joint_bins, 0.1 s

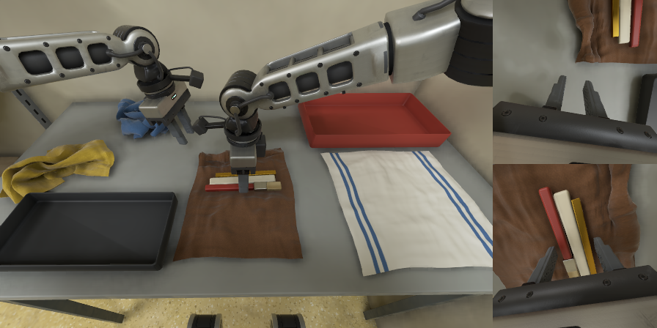R joints 103 7 -118 90 -76 64 -15, 425 7 28, 0 0 -100, 100 2 0, 62. L joints 93 36 -100 81 -78 74 -64, 521 152 71, 0 -20 -98, -96 28 -6, 30. Torso joints 346. Base. Head 0 49. Camera 118 0 417, 66 0 -75, 0 -100 0

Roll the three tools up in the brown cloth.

130 129 130 129 129 130 125 145 128 128 128 128 128 129 124 69 128 128 128 128 128 128
